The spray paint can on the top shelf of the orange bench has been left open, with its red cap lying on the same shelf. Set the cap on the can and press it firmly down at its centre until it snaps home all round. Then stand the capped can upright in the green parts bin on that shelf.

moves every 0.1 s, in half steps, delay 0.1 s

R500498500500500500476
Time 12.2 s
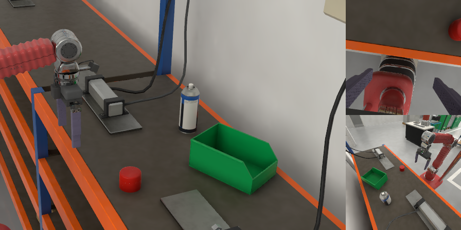C528 R433713611500600501545501411128

R510502495503504492500
R525508487506508479500
R538512480507512471500
R550518475509514467500
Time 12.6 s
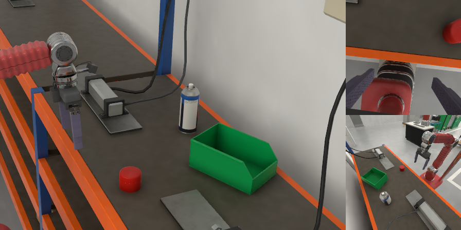C528 R437714609510599504541499409118

R555520470509514467500
R555520470507512467500
R557520470507512467500
R555518468509514467500
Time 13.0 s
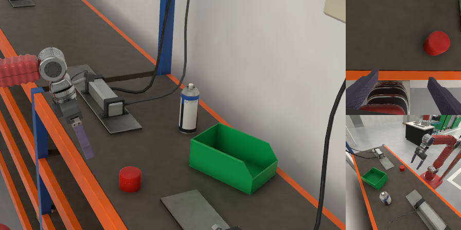C528 R449719603533594508531497405104

R555518468508514465500
R555518468508514465500
R553518468509514467500
R551514470507514467500
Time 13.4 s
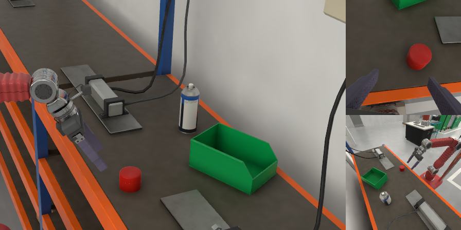C528 R461723596556582509520497402104

R546510475507514467500
R536506480509512467500
R523504486505508475500
R509500493503504488500
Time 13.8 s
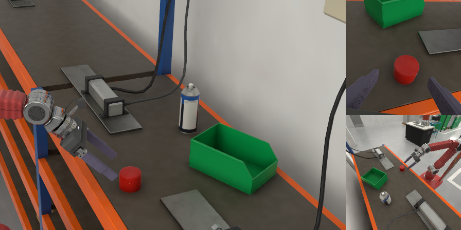C528 R470726591574567508510500401104

R502498500
hold
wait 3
R500496500
hold
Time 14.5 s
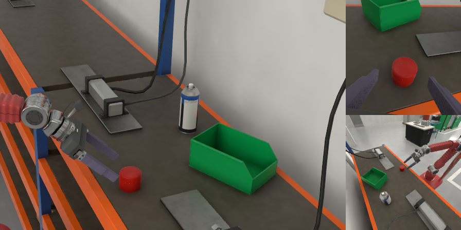C528 R470726591576564507509500400104

hold
R502500500500500500484
R514508500
R528518503
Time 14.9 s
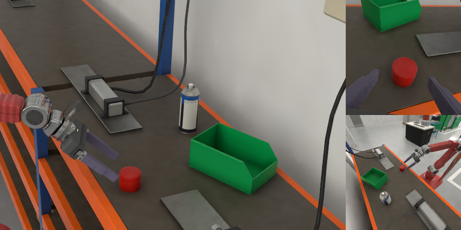C528 R471726591576564507509500400104

R543528503
R553532504
R555532504
R549528503
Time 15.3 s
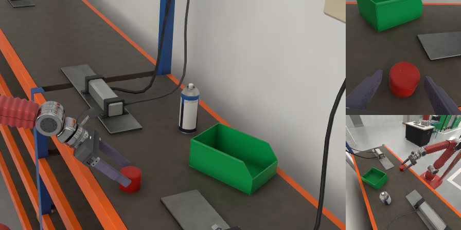C528 R481733592576564507509500400088

R536522502
R524514501
R510506501
R502500500
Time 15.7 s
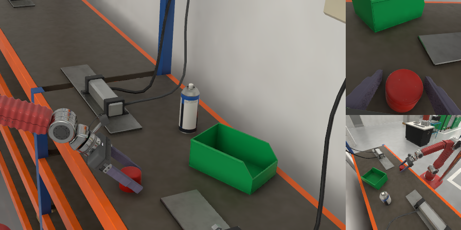C528 R488737592576564507509500400088

hold
hold
R500498500500500500473
hold
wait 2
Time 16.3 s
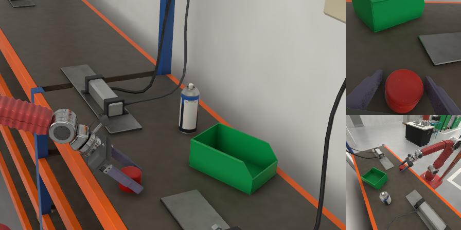C528 R488737592576564507509500400085

hold
hold
hold
hold
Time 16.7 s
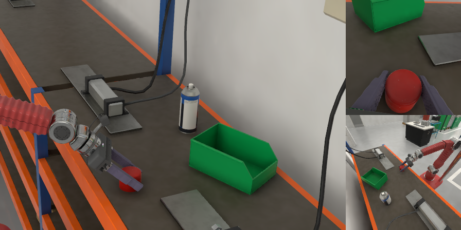C528 R488737592576564507509500400064

R500494500
R503474508500496500500
R508450517500492500497
R518434534500488500500
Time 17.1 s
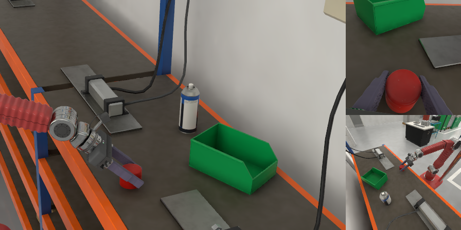C528 R489734593576564509511500401063

R526428554500488500500
R532428569500488500500
R536434577500488500500
R539440582500488500500
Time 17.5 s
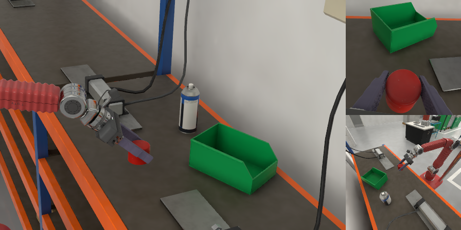C528 R494719606575564515520500402063

R539444584500488500500
R541446586502488498500
R542450588502488498500
R542454590502490500500
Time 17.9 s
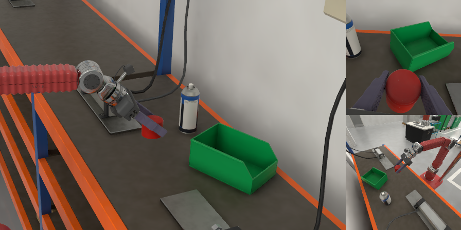C528 R503707625573565521528500404062

R542456590502488500500
R542458590502488498500
R542460592500488498500
R544462592500488498500
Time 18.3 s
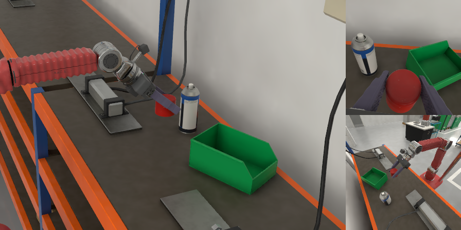C528 R512698645571565527536500407062

R544464592502488498500
R544468594502488500500
R544472594502488500500
R542476588502488498500
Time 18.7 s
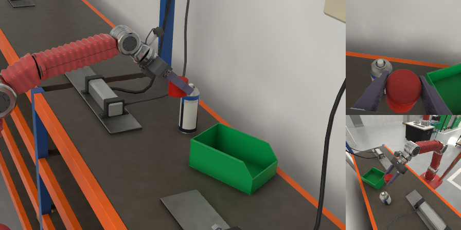C528 R521691665568565533544500410062

R535482579502488498500
R529496561502488498500
R519504544502490498500
R509502523
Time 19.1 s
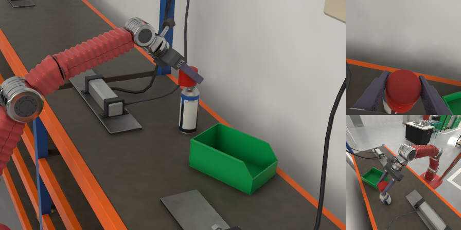C528 R528690681565565539552500414062

R503500508500498500500
hold
R500498498
hold
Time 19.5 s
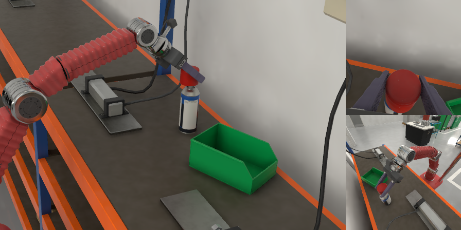C528 R529690683565565540553500415062

hold
hold
R500496498
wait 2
R498498498
hold
R502502504
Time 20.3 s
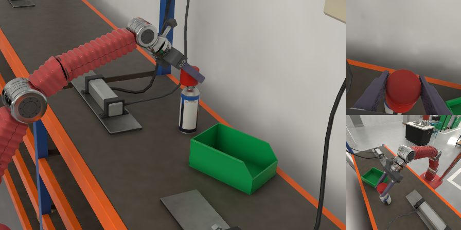C528 R529690682565565540553500415062

R507514511
R508524517
R508532517
R505532512
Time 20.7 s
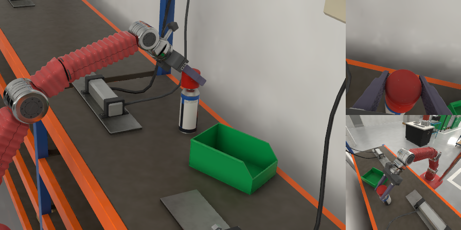C528 R530694685565565540553500415063

R501528506
R498518500
R500512500
R500506500
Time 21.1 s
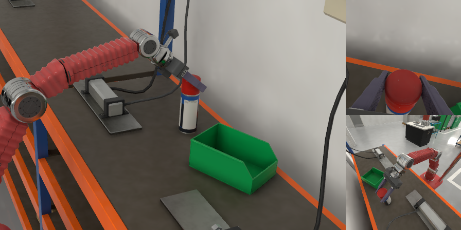C528 R531700686565564540553500415065

hold
hold
R500502500500500500511
hold
hold
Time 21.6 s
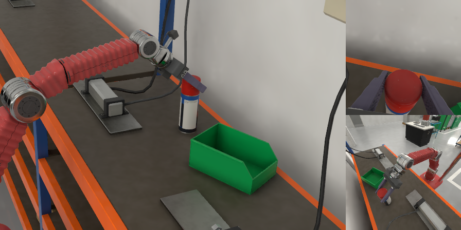C528 R531700686565564541553500415066

hold
hold
hold
R494482497
R485458492
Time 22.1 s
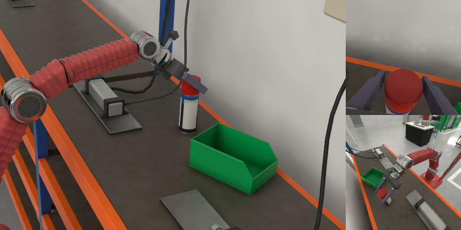C528 R531701686565564541553500415076

R481442488
R481444490
R487458491
R494478497
